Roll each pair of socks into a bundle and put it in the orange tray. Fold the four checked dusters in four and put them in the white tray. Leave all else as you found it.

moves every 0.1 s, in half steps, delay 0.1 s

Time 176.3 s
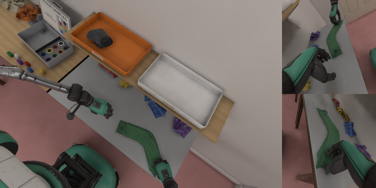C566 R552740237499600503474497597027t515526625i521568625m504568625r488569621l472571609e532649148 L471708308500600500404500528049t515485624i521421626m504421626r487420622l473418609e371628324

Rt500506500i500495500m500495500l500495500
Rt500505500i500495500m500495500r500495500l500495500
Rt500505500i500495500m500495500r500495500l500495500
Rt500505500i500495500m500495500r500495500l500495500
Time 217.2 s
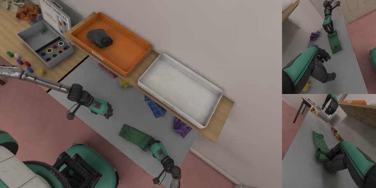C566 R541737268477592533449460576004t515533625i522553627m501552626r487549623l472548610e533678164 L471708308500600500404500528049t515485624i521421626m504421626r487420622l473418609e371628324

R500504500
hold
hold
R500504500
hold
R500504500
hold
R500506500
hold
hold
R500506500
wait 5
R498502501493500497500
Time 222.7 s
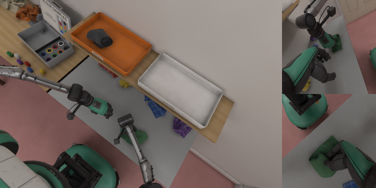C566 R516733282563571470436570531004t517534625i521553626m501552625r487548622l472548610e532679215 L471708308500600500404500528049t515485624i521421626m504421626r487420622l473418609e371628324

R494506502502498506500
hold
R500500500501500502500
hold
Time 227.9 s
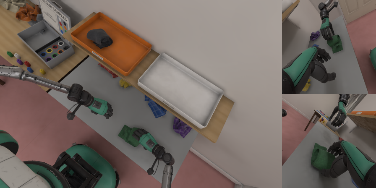C566 R524732277470591528434459563062t514508624i521585625m504585625r488585621l473588609e533684173 L471708308500600500404500528049t515485624i521421626m504421626r487420622l473418609e371628324

hold
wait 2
R500502500
R500508500
R500510500
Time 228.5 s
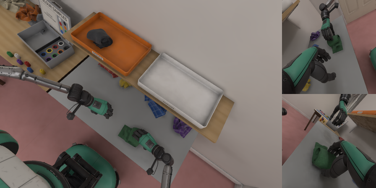C566 R524733277470591528434459563062t514508624i521585625m504585625r488585621l473588609e532685172 L471708308500600500404500528049t515485624i521421626m504421626r487420622l473418609e371628324

R500510500
R499510498
R497512500
R498512501
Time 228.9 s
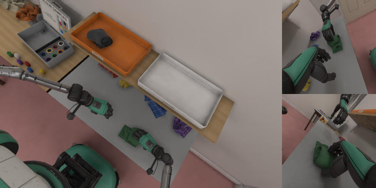C566 R524736277470591528434459563062t514508624i521585625m504585625r488585621l473588609e532686173 L471708308500600500404500528049t515485624i521421626m504421626r487420622l473418609e371628324

R500500500
Rt500500501
hold
hold
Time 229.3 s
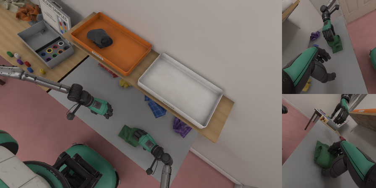C566 R524736277470591528434459563062t515508624i521585625m504585625r488585621l473588609e532686173 L471708308500600500404500528049t515485624i521421626m504421626r487420622l473418609e371628324

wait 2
Rt500499500i500499500r500499500l500499500
Rt500504500i500495500m500495500r500495500l500494500
hold
Ri500495500m500495500r500495500l500495500
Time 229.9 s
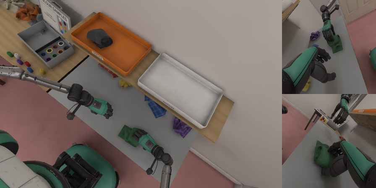C566 R524736277470591528434459563057t515510625i521583625m504583625r488582621l473584609e532686173 L471708308500600500404500528049t515485624i521421626m504421626r487420622l473418609e371628324

Rt500504500i500495500m500495500r500495500l500495500
Ri500495500m500495500r500495500l500494500
Rt500504500i500495500m500495500r500495500l500495500
Rt500504500i500495500m500495500r500495500l500495500
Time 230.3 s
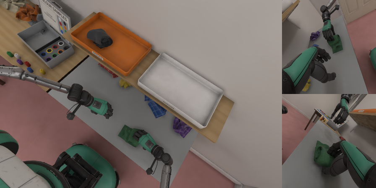C566 R524736277470591528434459563047t515514625i521577625m504576625r488576621l473577609e532686173 L471708308500600500404500528049t515485624i521421626m504421626r487420622l473418609e371628324

R500500500t500504500i500495500m500495500r500495500l500495500
Rt500505500i500495500m500495500r500495500l500495500
Rt500505500i500495500m500495500r500495500l500495500
Rt500505500i500495500m500495500r500495500l500495500
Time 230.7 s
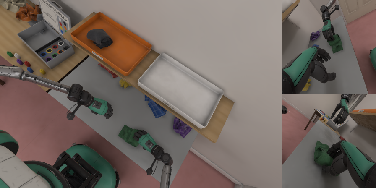C566 R524737277470591528434459563037t515519625i521571625m504571625r488570621l473571609e532686173 L471708308500600500404500528049t515485624i521421626m504421626r487420622l473418609e371628324

Rt500506500i500494500m500495500r500495500l500495500
Rt500506500i500494500m500495500r500495500l500495500
Rt500506500i500494500m500495500r500495500l500495500
Rt500507500i500494500m500495500r500495500l500495500
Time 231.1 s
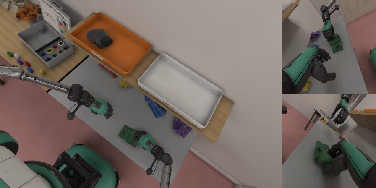C566 R524736277470591528434459563024t515525625i521565626m504565625r488564622l472565609e532686173 L471708308500600500404500528049t515485624i521421626m504421626r487420622l473418609e371628324

Rt500507500i500493500m500495500r500495500l500495500
Rt500507499i500493499m500494499r500495500l500495500
Rt500508499i500492499m500494499r500495500l500495500
Rt500508499i500492499m500494499r500495500l500495500
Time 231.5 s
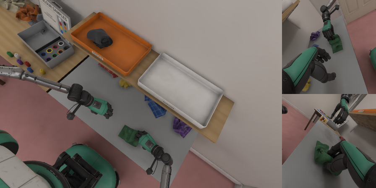C566 R524736277470591528434459563014t515530625i521560626m504559626r488558622l472558609e532686173 L471708308500600500404500528049t515485624i521421626m504421626r487420622l473418609e371628324

Rt500503499i500492499m500495500r500495500l500495500
Ri500497499m500494500r500494500l500495500
Rm500493499r500494499l501495500
Rm500493499r500493499
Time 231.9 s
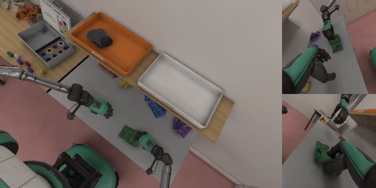C566 R524736277470591528434459563014t514528625i521558627m504556627r487553622l472552609e532686173 L471708308500600500404500528049t515485624i521421626m504421626r487420622l473418609e371628324

hold
Rt502523493i499487495m500494496r500498500
Rt504539484i498479491m501490494r501499499
Rt506548475i498474488m501486492
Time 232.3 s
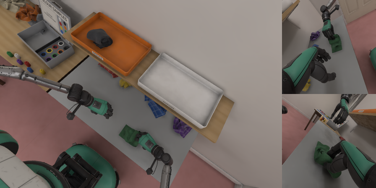C566 R524736277470591528434459563010t515530625i521556626m504553626r487549622l473549609e532686173 L471708308500600500404500528049t515485624i521421626m504421626r487420622l473418609e371628324

Rm501486492r502492496
Ri502474488r501493496
Rt506545475i499473487m501485492
R500504500t506546475
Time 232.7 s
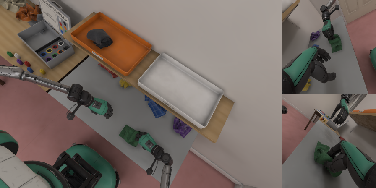C566 R524736277470591528434459563008t516532625i521556626m505554626r487550622l473549609e532686173 L471708308500600500404500528049t515485624i521421626m504421626r487420622l473418609e371628324

Rm501485492
Rt506547475i498473487m503485493
R500504500
Ri498472486m501484492
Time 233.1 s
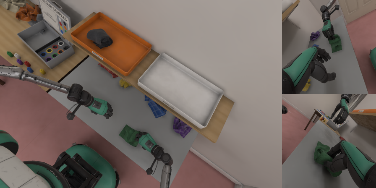C566 R524736277470591528434459563007t516532625i521556626m504553626r487549621l473549609e532686173 L471708308500600500404500528049t515485624i521421626m504421626r487420622l473418609e371628324

Rt505547474
R499506498i498471486
hold
R500506500
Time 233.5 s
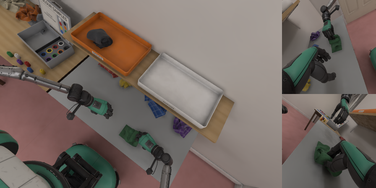C566 R524737277470591528434459563007t516532625i521556627m504553626r487549621l473549609e532687173 L471708308500600500404500528049t515485624i521421626m504421626r487420622l473418609e371628324

Rm501484492
R500506500
hold
R500508500t505548474
hold
R499508498497500500500
